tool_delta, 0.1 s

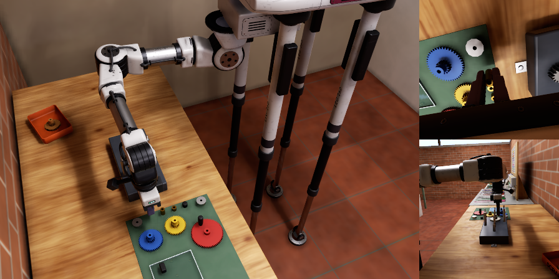R -166 955 628, -1 100 0, -39 0 92, 13. Base. Camera 1850, 1 73 69, 100 -1 0

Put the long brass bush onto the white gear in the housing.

R496533463500500500487 B500500500
